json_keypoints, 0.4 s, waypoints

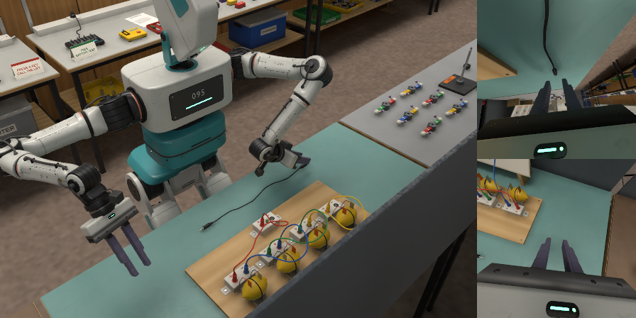R 452 -417 153, 55 11 -83, 20 -98 0, 30. L 333 307 46, -1 82 -57, -100 -2 0, 30. Base. Camera 1144 -640 1035, -61 49 -63, 64 77 -2
{"right": {"points": [386.2, -430.2, 252.2, 447.4, -392.6, 153.0, 457.2, -441.2, 153.0]}, "left": {"points": [334.2, 209.1, 114.9, 307.4, 306.9, 45.9, 357.6, 307.8, 46.1]}, "base": [0.0, 0.0, 0.000]}

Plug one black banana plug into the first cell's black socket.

{"right": {"points": [386.2, -430.2, 252.2, 447.4, -392.7, 152.9, 457.2, -441.3, 153.0]}, "left": {"points": [334.0, 207.8, 86.1, 307.7, 305.8, 17.4, 357.8, 306.5, 17.4]}, "base": [0.1, 0.0, 0.000]}
